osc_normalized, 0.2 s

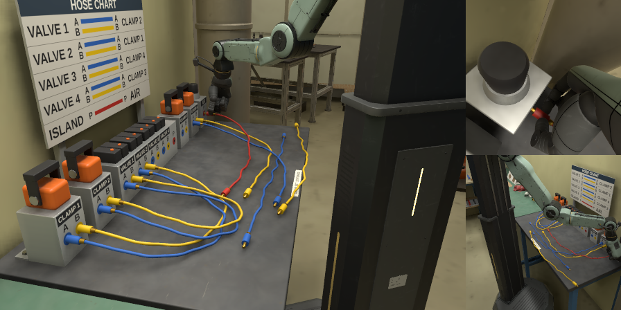R 645 238 41, -33 31 -89, 83 -35 -43, 1, tips 24 42 129, 25 69 130, 8 54 75, -13 52 67. Base. Camera -712 543 462, 89 -25 -39, -28 -96 0

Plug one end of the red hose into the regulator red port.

[0.001, 0.004, -0.001, 0.000, 0.001, -0.008, 1.00, 0.001, 0.035, -0.022, 0.005, -0.030, -0.021, 0.000, 0.000, 0.000, 0.000, 0.000, 0.000, 0.000, 0.000, 0.000]
